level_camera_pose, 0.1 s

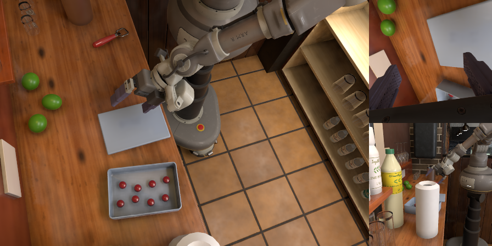R -65 695 349, -61 78 -16, 76 63 15, 94. Camera 834, 11 91 39, 99 -12 0
R484674337439578484576563515094

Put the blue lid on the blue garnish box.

R484683335432570477566572522094
